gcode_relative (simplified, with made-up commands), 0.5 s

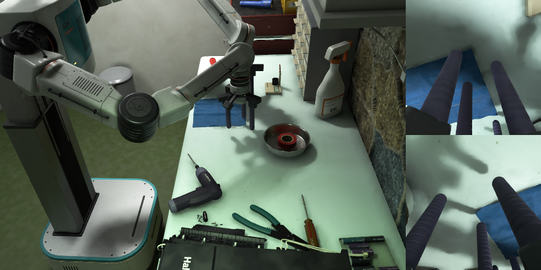R 674 -63 40, 2 -4 -100, -94 -35 0, 77. L 678 138 37, 2 3 -100, 100 -10 2, 50. Camera 690 -1130 808, -12 79 -61, 99 9 -7

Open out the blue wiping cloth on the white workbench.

T1 G91 G1 X-46.4 Y23.8 Z2.5 A-0.1 B-1.5 C-25.6 S65.5
T2 G91 G1 X-60.3 Y12.0 Z3.5 A1.6 B1.9 C-8.3 S61.2
